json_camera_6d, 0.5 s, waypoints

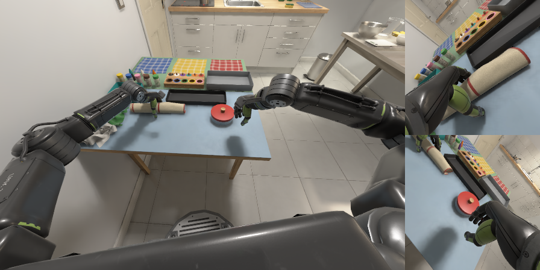R 156 -66 555, 0 62 79, -30 -75 59, 28, tips 15 25 125, 21 69 125, 4 69 125, -13 68 122, -27 71 109. L -243 -141 736, 1 57 82, -7 82 -57, 83, tips 15 1 125, 21 -96 126, 4 -96 125, -13 -98 122, -27 -96 106. Base. Camera 518, 0 -61 -79
{"right": {"position": [0.156, -0.066, 0.555], "rotation": [-0.955, 0.234, -0.183, -0.297, -0.751, 0.589], "gripper": 0.028, "thumb": [0.015, 0.025, 0.125], "index": [0.021, 0.069, 0.125], "middle": [0.004, 0.069, 0.125], "ring": [-0.013, 0.068, 0.122], "little": [-0.027, 0.071, 0.109]}, "left": {"position": [-0.243, -0.141, 0.736], "rotation": [0.998, 0.049, -0.046, -0.067, 0.820, -0.569], "gripper": 0.083, "thumb": [0.015, 0.001, 0.125], "index": [0.021, -0.096, 0.126], "middle": [0.004, -0.096, 0.125], "ring": [-0.013, -0.098, 0.122], "little": [-0.027, -0.096, 0.106]}, "base": [0.000, 0.000, 0.000]}

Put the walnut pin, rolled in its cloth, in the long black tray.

{"right": {"position": [0.156, -0.066, 0.555], "rotation": [-0.955, 0.234, -0.183, -0.297, -0.751, 0.589], "gripper": 0.028, "thumb": [0.015, 0.025, 0.125], "index": [0.021, 0.069, 0.126], "middle": [0.004, 0.069, 0.125], "ring": [-0.013, 0.069, 0.122], "little": [-0.027, 0.071, 0.109]}, "left": {"position": [-0.243, -0.141, 0.736], "rotation": [0.998, 0.049, -0.047, -0.067, 0.820, -0.569], "gripper": 0.052, "thumb": [0.015, -0.015, 0.125], "index": [0.021, -0.080, 0.126], "middle": [0.004, -0.076, 0.125], "ring": [-0.013, -0.078, 0.122], "little": [-0.028, -0.079, 0.109]}, "base": [0.000, 0.000, 0.000]}
